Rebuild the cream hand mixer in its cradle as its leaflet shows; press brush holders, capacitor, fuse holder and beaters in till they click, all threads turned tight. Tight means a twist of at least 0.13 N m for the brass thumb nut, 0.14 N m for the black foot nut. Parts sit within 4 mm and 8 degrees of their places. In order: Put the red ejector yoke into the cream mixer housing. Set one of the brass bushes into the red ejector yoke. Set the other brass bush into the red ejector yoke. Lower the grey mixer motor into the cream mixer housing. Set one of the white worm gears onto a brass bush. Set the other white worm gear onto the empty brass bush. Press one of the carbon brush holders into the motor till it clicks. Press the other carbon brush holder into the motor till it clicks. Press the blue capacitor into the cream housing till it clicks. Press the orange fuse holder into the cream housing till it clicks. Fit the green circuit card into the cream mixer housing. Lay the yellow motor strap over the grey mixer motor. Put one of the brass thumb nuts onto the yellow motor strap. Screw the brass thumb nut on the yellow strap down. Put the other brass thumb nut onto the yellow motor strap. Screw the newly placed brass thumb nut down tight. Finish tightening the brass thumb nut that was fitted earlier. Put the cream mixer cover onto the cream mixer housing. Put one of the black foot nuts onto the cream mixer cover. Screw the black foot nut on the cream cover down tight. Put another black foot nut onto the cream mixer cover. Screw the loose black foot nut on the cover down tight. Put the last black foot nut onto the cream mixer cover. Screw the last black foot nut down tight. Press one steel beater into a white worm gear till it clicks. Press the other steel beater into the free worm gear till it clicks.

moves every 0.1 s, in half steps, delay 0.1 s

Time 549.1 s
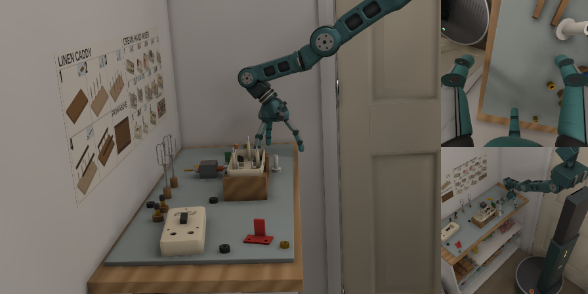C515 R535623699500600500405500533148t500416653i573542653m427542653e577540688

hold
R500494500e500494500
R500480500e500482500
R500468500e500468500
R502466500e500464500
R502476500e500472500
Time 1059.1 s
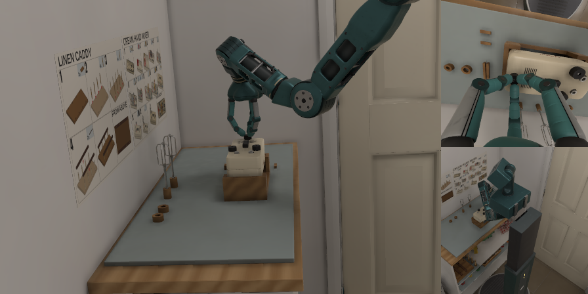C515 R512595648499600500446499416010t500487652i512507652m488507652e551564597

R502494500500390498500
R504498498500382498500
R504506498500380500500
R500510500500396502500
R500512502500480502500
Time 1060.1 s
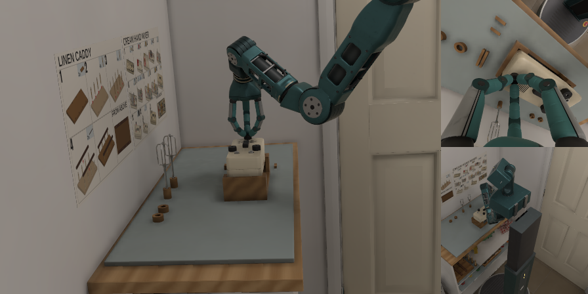C515 R512595648499600500484500401010t500487652i512507652m488507652e555568595

R500498498500524498500
R500492498500436498500m500500501
R502494498500392498500
R504498498500382500500
R504506500500380500500t500501500
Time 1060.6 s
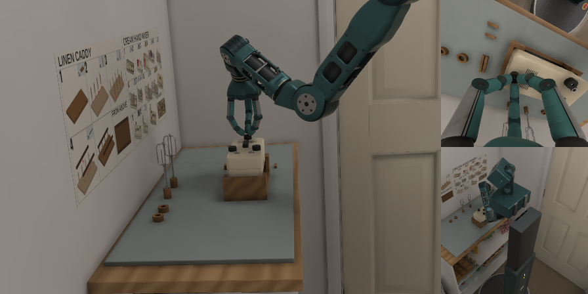C515 R512594648500600499486499401011t500486653i512507653m488507653e555568595

R502510502500396500500m500500499
R500514502500480500500
R502514500500570500500
R500514498500612500500
R498512500498622500500
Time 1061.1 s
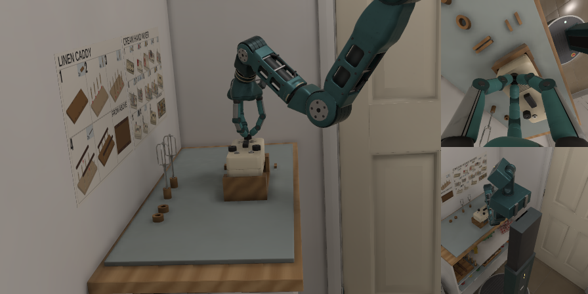C515 R512595648500600500527500404010t500487653i511507652m488507652e560571594

R500508500498624498500
R500504500498608498500t500499500m501499501
R500498500500526496500
R500492500500436498500
R502494498500392498500
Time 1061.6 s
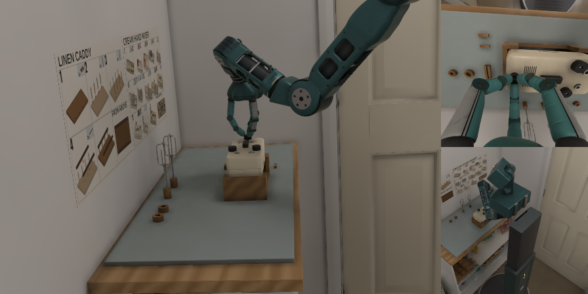C515 R512595648499600500449499414010t500486653i512507653m488507653e551565597

R504496498502390500500
R504498500502430500500
Rt500501500m499500500
hold
hold
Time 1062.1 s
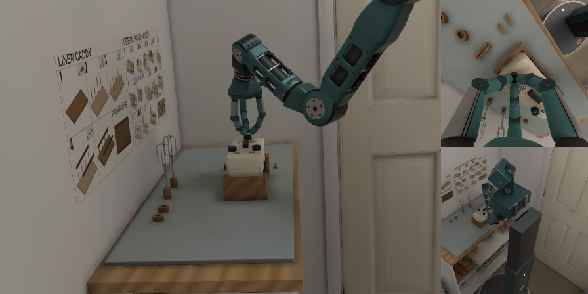C515 R512594648500600500517500401010t500486653i512507653m489506653e558570594

R500502498500500500500
hold
R502502498498474500500
R500508500498426500500
R500514502500444500500
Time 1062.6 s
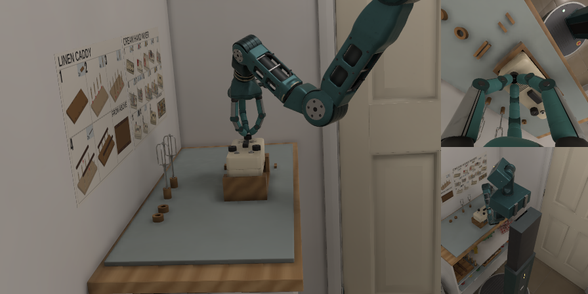C515 R512594648500600500524500403010t500487653i512507653m488507653e559571594

R500514500500528500500t500499500
R500514498498596500500m501500499
R498514498498620500500t500498501
R498510500500624498500t500498501
R498506500500624498500
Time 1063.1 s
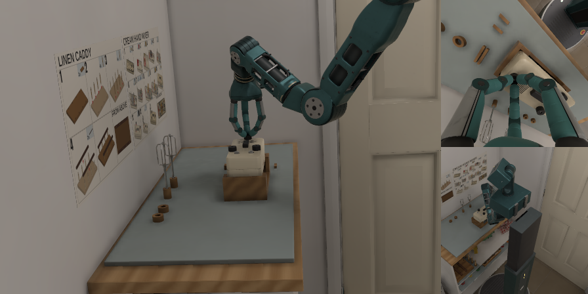C515 R512595648499600499494499400010t500488651i511507652m488507653e556569594

R500500500500570498500t500497502
R500494500500474498500
R500492500500406498500
R502496498500384500500
R502502498500380500500t500501499
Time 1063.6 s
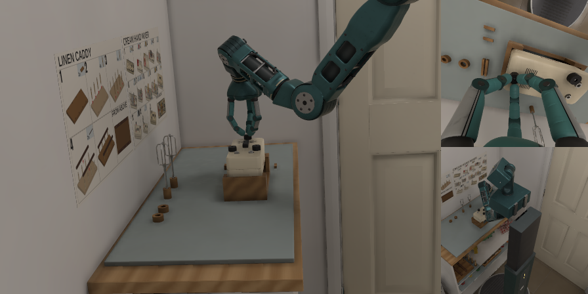C515 R512594648500600499475499403011t500485653i512507652m488507652e554567595

R502508500500380500500
R500512502
R500514502500528502500
R500514498500596500500
R500514498500620500500m500500501
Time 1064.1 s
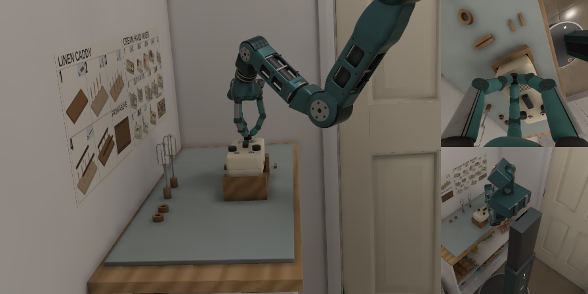C515 R512595648500600500537500407010t500488652i512507652m488507652e561571594

R500510500498624498500t500499501
R500506500498624498500
R500502500t500498502
R500496500500476498500
R500492498498406498500
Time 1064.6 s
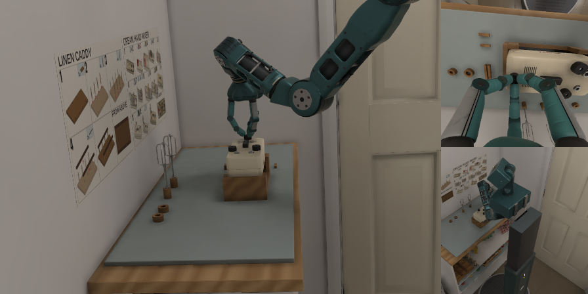C515 R512595648499600500445499417009t500488652i512507653m489507653e551564597

R502496498500384498500
R504502500500380500500t500500499
R504510500500380502500t500501499
R500512502502434502500
R500512500500530500500
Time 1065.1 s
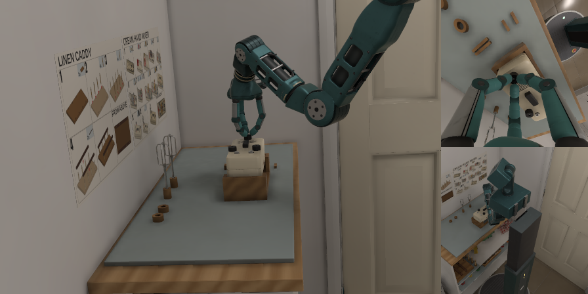C515 R512595648500600499541499409011t500486653i512507653m488507653e561571594

R500514498498596500500
R500514500498620498500
R500510500498624498500
R500506500500624498500
R502500500500572496500
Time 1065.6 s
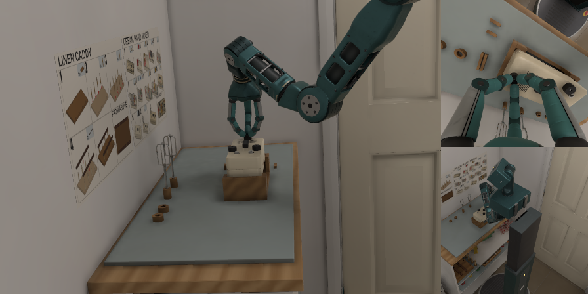C515 R512595648499600499473499404010t500487652i512507653m488507653e554567595

R502494500500476496500
R500492498498408498500m501500500
R502496498500384500500
R504502498500380500500
R504508500500380500500
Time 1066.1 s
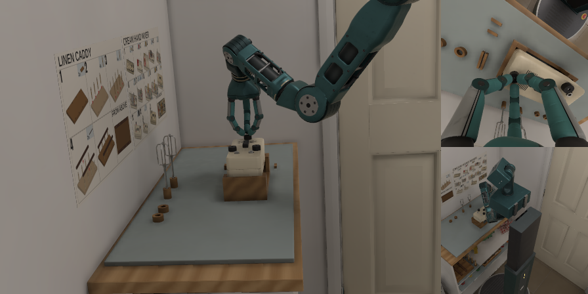C515 R512594648500600499497499400010t500487652i512507653m488507653e556569595

R500512502502434502500
R500514502500530502500
R500514500498598500500
R500514500498620498500
R500510500498624498500
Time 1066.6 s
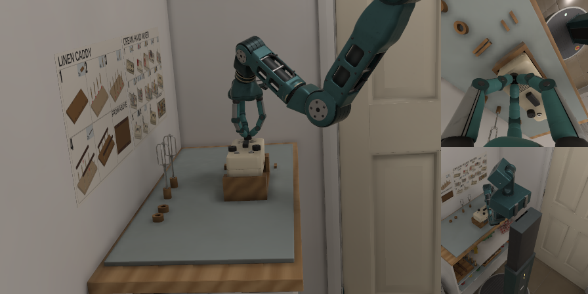C515 R512595648499600499516500401010t500487652i512507652m488507653e559570594

R500506500498624496500
R500500500500572496500
R500494500500476496500t500499501
R502492498500408498500m499500500
R504496498500384500500
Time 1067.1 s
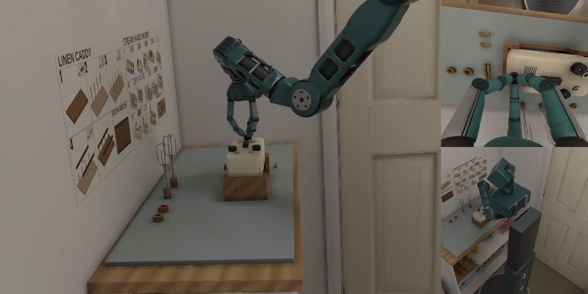C515 R512595648500600499456499410010t500487652i512507653m489507653e551565596

R504498500502406500500
R502500502502454500500
Rt500501499
hold
hold
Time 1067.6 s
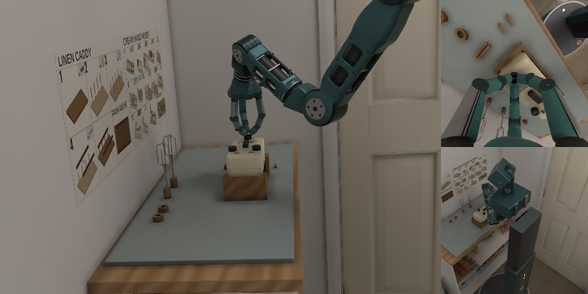C515 R512594648500600500518500402011t500486653i512507653m488507653e558570594

hold
R504506498498452500500
R502510498498418500500
R502512500500480500500
R500514500500568500500
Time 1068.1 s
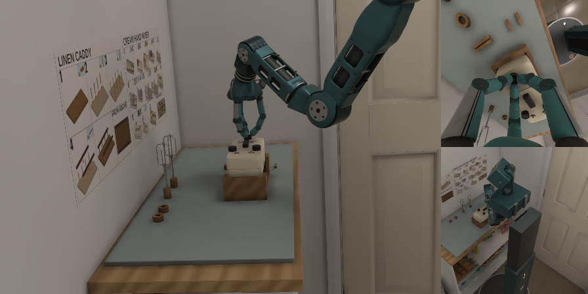C515 R512595648500600500546499411010t500487652i512507653m488507653e561572594

R498512498500612500500t500499501
R498512500500622498500m501499500
R498508500498622498500t500498502
R500504500498606498500
R500498500500524498500
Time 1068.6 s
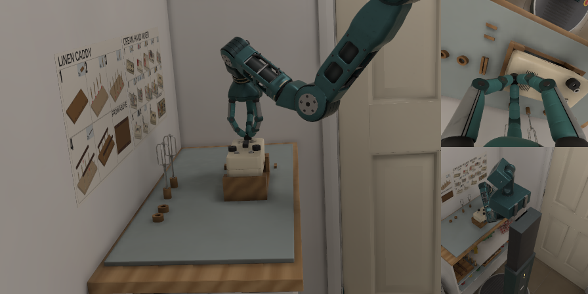C515 R512595648499600500461499408010t500488652i512507653m488507653e553566596

R500492500500434498500
R502492498500388500500t500498501
R504498498500380500500t500499500
R502508500500380500500t500501499
R500514502500396502500
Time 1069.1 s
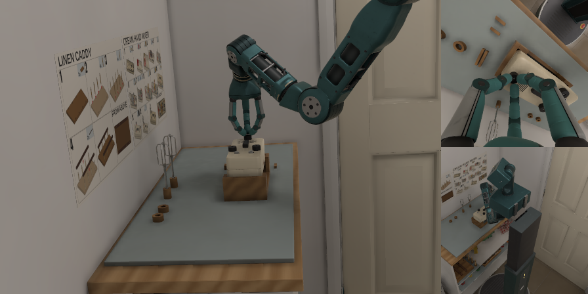C515 R512594648500600499508499400011t500485654i512507653m489507653e557570594

R500516502500480502500
R500518500500570500500
R500518498500612498500
R500516500498622498500
R500512500498624498500
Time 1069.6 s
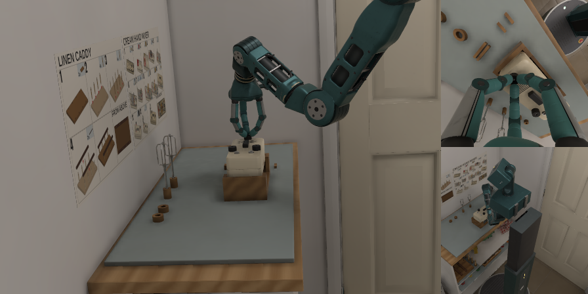C515 R512595648499600500506500400010t500487652i512507653m489507652e558570594

R500506500498608498500
R500498500498526496500t500499501
R500492500500436498500
R502492498500390500500
R504498498500380500500
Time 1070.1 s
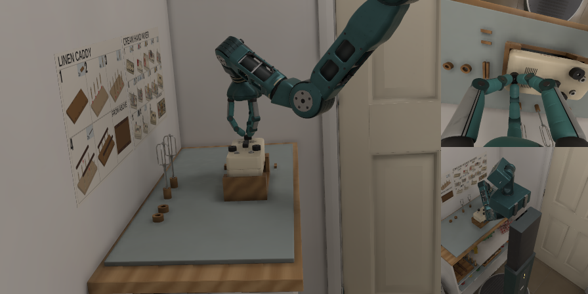C515 R512595648499600499464499407010t500486653i512507653m489507653e553566596

R504506498500380500500
R502514500502398500500
R500516502502480500500
R500518500500568500500
R500518500498612500500
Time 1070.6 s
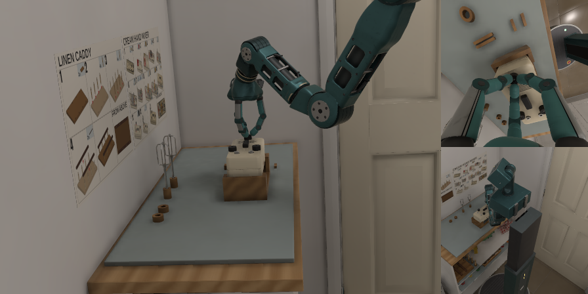C515 R512595648500600500544500410010t500487653i512507653m489507652e561572594

R500516500498622498500
R500512500498626498500m499501501
R500506500498610496500
R502498500498526496500
R502492498498434498500
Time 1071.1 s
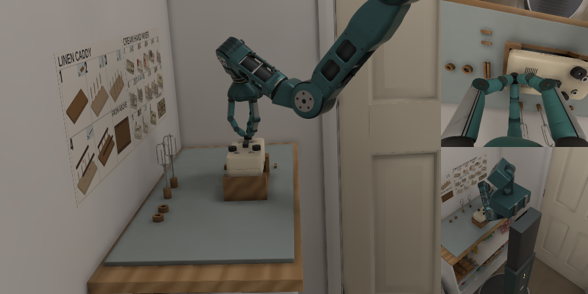C515 R512595648499600500446499416009t500488652i512507653m488507653e551564597

R502494498500390500500
R502498498500382500500
R504506498500380500500
R502512500502396500500
R500516502502480500500
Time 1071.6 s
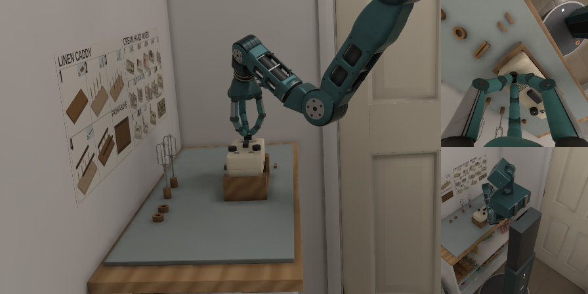C515 R512595648500600499530499405011t500486653i512507653m488507653e560571594

R500518500498568500500
R500518498498612500500m501500500
R500516498498624498500
R500512498496626498500
R500506500498616498500t500496502
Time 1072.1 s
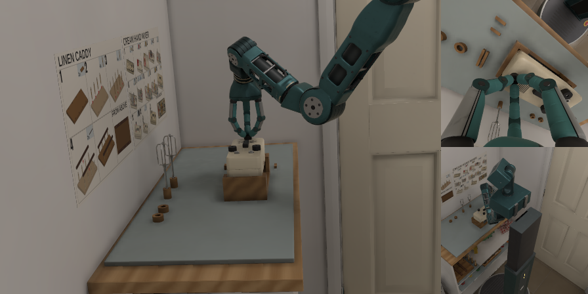C515 R512595648499600500483500401009t500489651i512507652m488507653e555568594

R502498498500574496500m501500499
R502492498t500495502
R502492498
R502494498500500500500t500501500m499500500
hold
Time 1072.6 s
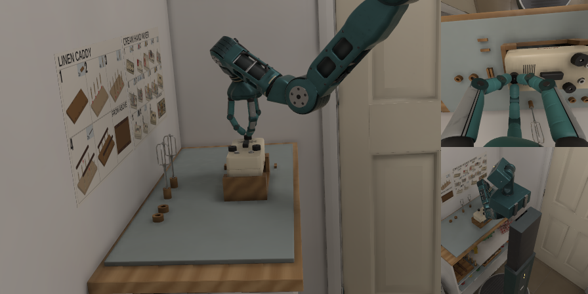C515 R512594648500600500435500424011t500484653i512507653m489506652e549563598

R500500500t500502499
hold
hold
R498500500
R498500502
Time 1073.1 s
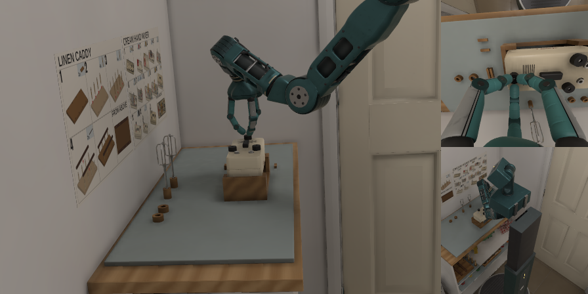C515 R512594648500600500435500424010t500486652i512507652m488507652e549563598

hold
R500500500
hold
hold
R500500500500484500500t500494500i505503500m495503500
R500500500500466500500t500491500i508504500m492504500
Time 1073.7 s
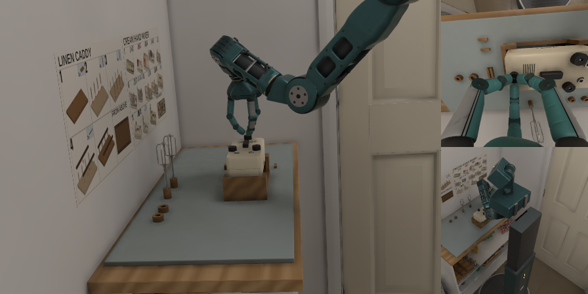C515 R512594648500600500436500423010t500486652i512507652m488507652e549562598

R500500500500450500500
R502500500500440500500
R502500500500436500500
R500502500500436500500
R500502500500436500500
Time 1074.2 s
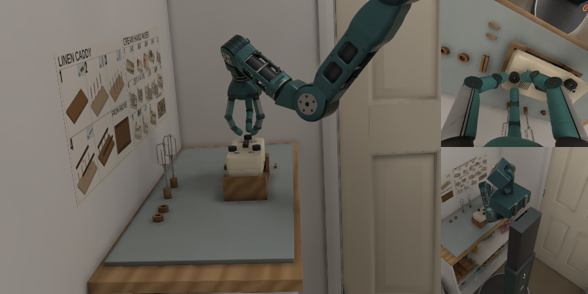C515 R512594648500600500482500402028t500478652i519511653m481511652e554567595

R500500500500436500500
R502500500500436500500
R500500500500438500500
R502502500500448502500
R500502500500462502500
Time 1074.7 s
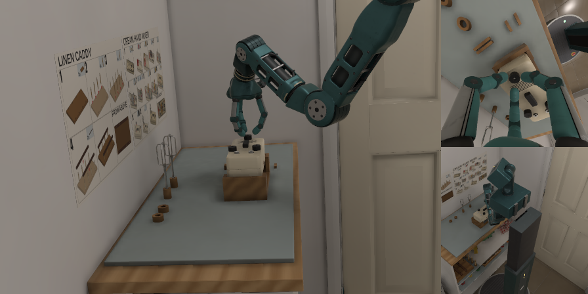C515 R512594648501600500539500408028t500478652i519511653m481511652e560571594

R500508500500480500500
R500516500
R500518500
R500512500
hold
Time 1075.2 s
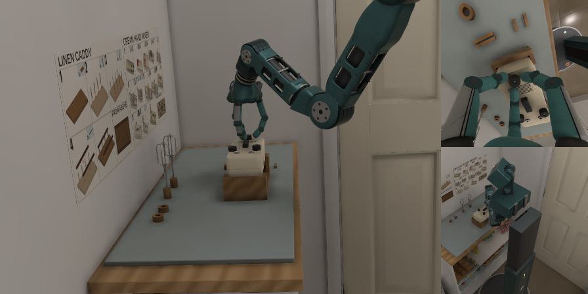C515 R512597649500600500551500414028t500478652i519511653m481511652e562572594

hold
R500500500t500502500i498499500m502499500
Rt500508500i493496500m506496500
Rt500511500i490494500m510494500
Rt500507497i491495496m508495496
Rt500515491i480488486m520488487
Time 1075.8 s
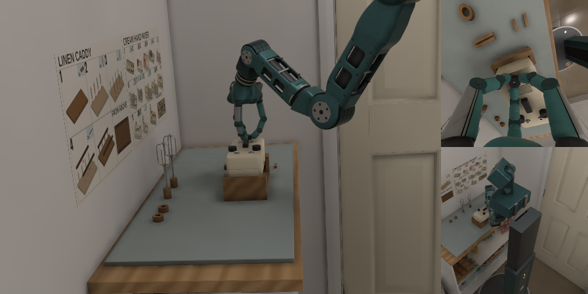C515 R512597649500600500551500414018t500484653i515509654m485509653e563572594

Rt500524484i469482474m531482475
R500500500t500526483i467481473m532481474
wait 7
R502496500
hold
hold
R500496500500528500500
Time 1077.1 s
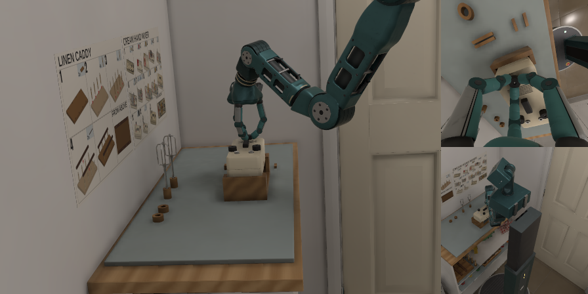C515 R512598648500600500551500414014t500485651i514508651m487508651e563573594

R500496500500556500500
R500496498500566500500
R500496498500568500500
R500496498500568500500
R500496498502568500500
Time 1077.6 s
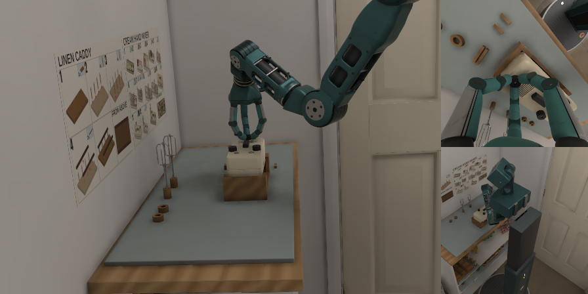C515 R512598649500600499502499400014t500486650i514508652m487507651e558571593

R500496498502568500500
R500496498500568500500t500523486
R500498498500568500500
R500498496500564500500
R498496498500542500500
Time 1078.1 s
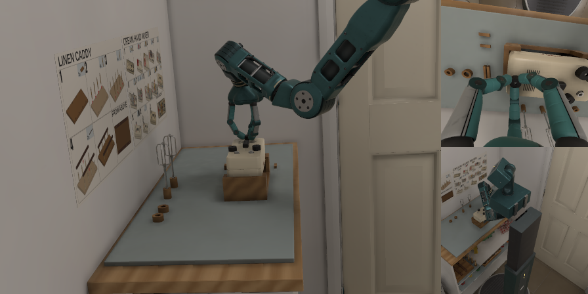C515 R512598649500600500444500417014t500486650i514508652m486508651e552565596

hold
R498498500
hold
Rt500517490i476486482m527485482
R498496500t500506497i491495495m510494495
R498494500t500499500i501500500m500500501
R498492500t500499500m499500500
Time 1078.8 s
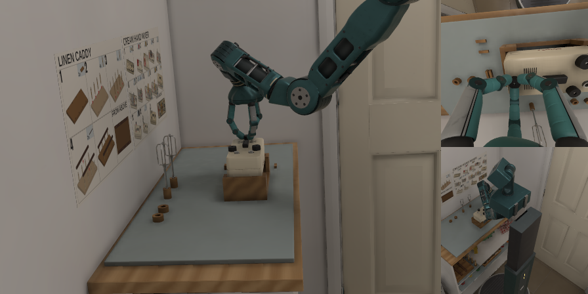C515 R513597648500600500434500425015t500485651i513508652m484509652e550563597

R498490500t500499500i501501500m499501500
R500484500t500498499i501501499m499501499
R498480498502496500500t500494500i506503499m495503499
R486482497502486500500t500487501i511507500m490506500
R473484493502474498500t500484502i514508501m488507500
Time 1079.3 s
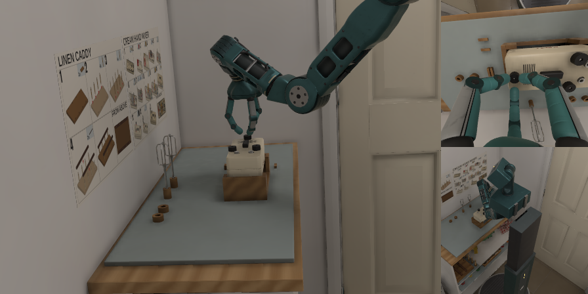C515 R512593648499600501436500423024t500480650i517510651m481511652e549563598

R458482481500458498500
R443482466498448498500t500493501
R432484456498444498500
R423486453498444498500
R417488453498444500500
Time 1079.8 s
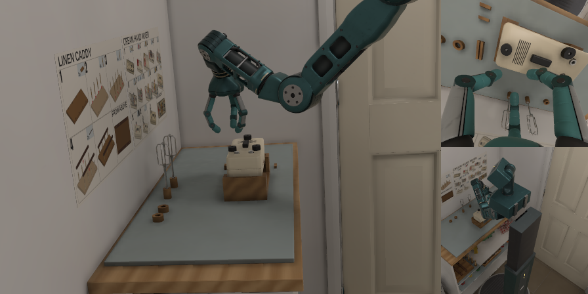C515 R498589641501600501474501404051t500466652i529517652m471517652e544561594

R414490455498446502500
R414490455498446502500
R414490455498448502500
R414488455500450502500
R414490455500450502500
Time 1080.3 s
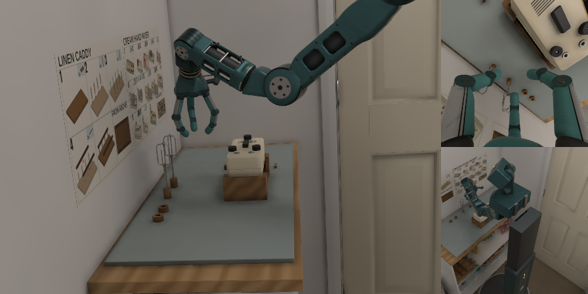C515 R475586628502600499523499403052t500466653i530517652m471517652e535555588

R414494455500452504500
R420498459500454504500
R443506470500466504500
R466510482500478502500
R487508493
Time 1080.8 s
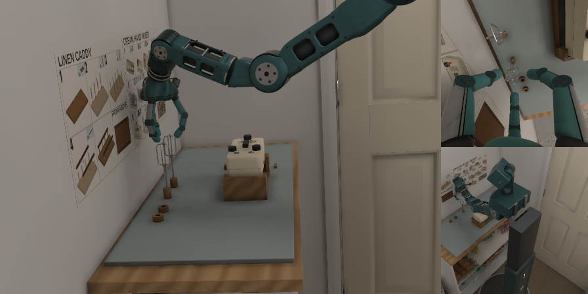C515 R455586618501600500559499419052t500466653i530517652m471517652e526546585

R496504498
hold
hold
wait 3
R502500502
hold
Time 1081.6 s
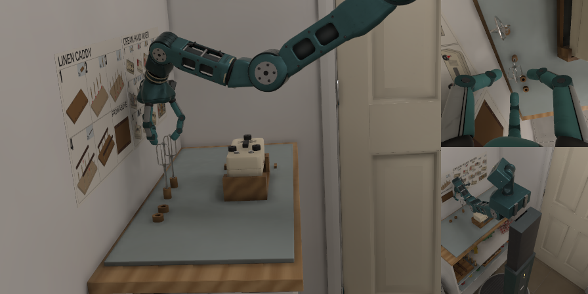C515 R454587617500600500560500420052t500466653i530517652m471517652e526545584

hold
hold
R500548498500498500500t500506500i496497500m504498500
R500596498t500511500i491495500m509495500
R500616498t500512500i490494500m509495500
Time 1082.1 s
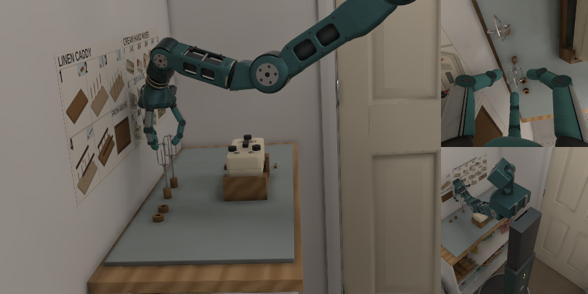C515 R454594617500600500561499421048t500468653i528516652m472516652e526546584

R498604500t500512500i490494500m510495500
R500568500t500512500i490494500m510494500
R500530500t500505500i491495500m510494500
Rt500505500i496497500m504498500
Ri496498500m504498500
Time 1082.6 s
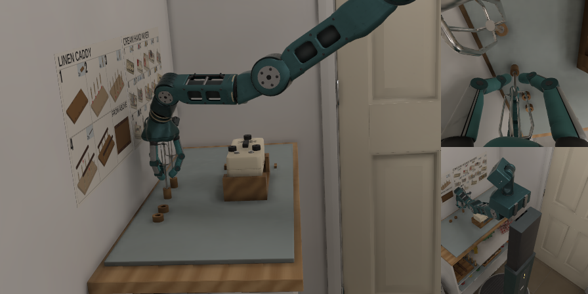C515 R454612617500600500561499421015t500484653i514508653m486508652e527547584

Rt500506498i494497497m505497497
Rt500501500i498499500m502499500
Rt500505498i494497497m505497497
Rt500499501i501501502m499501502
Ri501501501
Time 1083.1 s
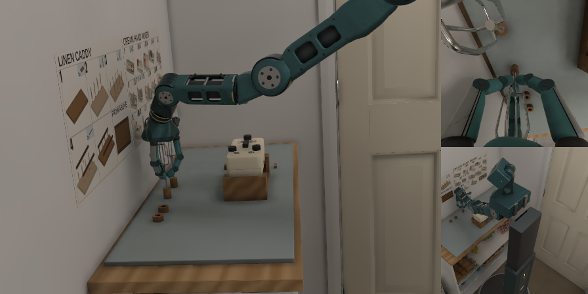C515 R454612617500600500561500421005t500489652i509505651m490506651e528548584

R500500500t500498501
hold
Rt500502500i499499500m502499500
Rt500505500i496497500m505497500
Rt500505500
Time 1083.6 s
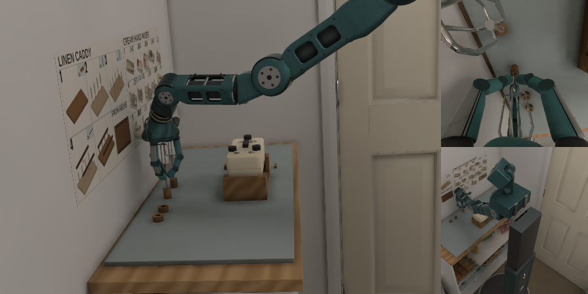C515 R454612617500600500561500421007t500488653i510506653m489506653e527548584

Rt500505500i495497500m505497500
Rt500502498i496498497m504498497
Rt500505496i492495494m508495494
Rt500508495i489494492m511494492
Ri490494494
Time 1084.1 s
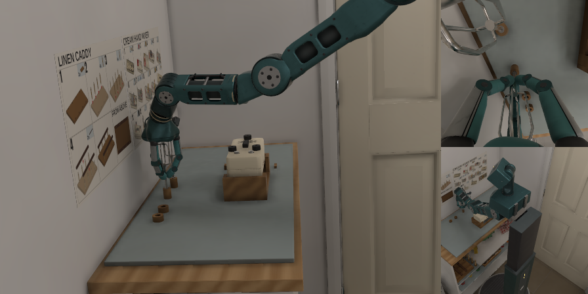C515 R454612617500600500561500421002t500491652i508505652m492505653e527548584

Rm510494494
Ri491495495
hold
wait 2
R500494500
R500486500
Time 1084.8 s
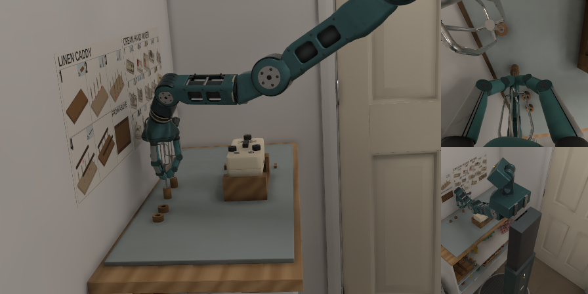C515 R454612617500600500561500421001t500492652i508505652m492505652e527548584

R500474500
R502462498
R504460498
R510466499
R532466499
